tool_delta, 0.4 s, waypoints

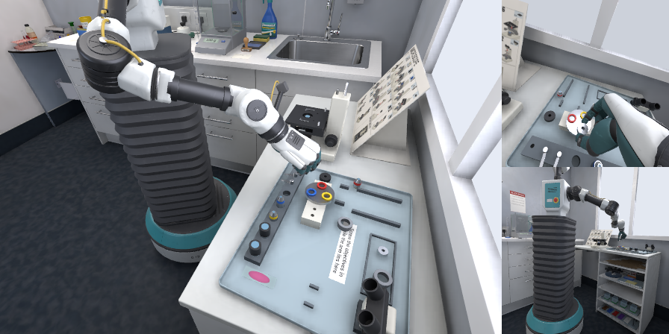R 130 438 517, 18 94 29, 85 0 -52, 10, tips 15 29 124, 15 62 125, 6 45 64, -10 42 56, -22 42 51. Base. Camera 1382, -2 65 76, 100 3 0

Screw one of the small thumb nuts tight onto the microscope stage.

R613479516516500458490t500507498i501493498m500500500r500500500l501499500 B500500500
